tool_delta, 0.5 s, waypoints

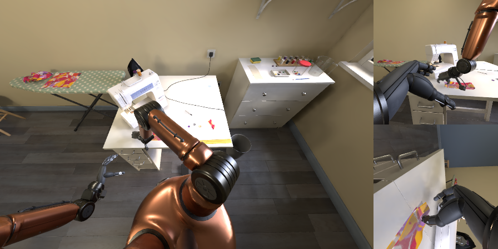R -357 821 469, -3 83 56, -100 -7 5, 30, tips 13 10 104, 13 69 105, 6 36 62, -9 33 55. L -356 659 202, 59 54 60, 48 37 -80, 81, tips 13 10 103, 18 -89 104, 3 -89 105, -11 -90 102. Camera 841, 0 82 57, 100 0 0

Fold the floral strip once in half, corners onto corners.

R490507425500500500499t500500500i500500499m500500500r500500500 L500500500
